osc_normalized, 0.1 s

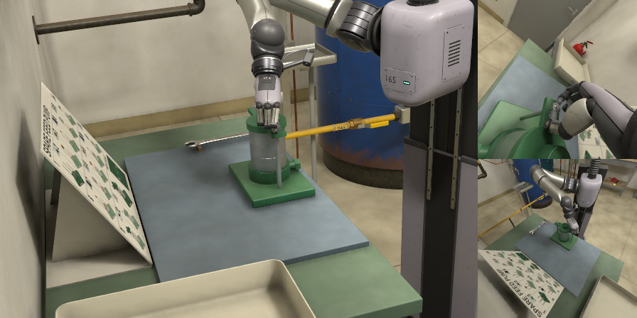R 451 -51 164, 0 0 -100, 71 70 0, 6, tips 15 26 90, 16 51 91, 6 37 61, -8 34 54. Base. Camera 1228 890 658, -53 -74 -41, -79 61 -8

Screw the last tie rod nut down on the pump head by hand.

[0.003, 0.000, 0.004, -0.001, 0.001, -0.208, 1.00, 0.000, 0.000, 0.000, 0.000, 0.000, 0.000, 0.000, 0.000, -0.007, 0.000, 0.000, 0.000, 0.000, 0.000, 0.000]
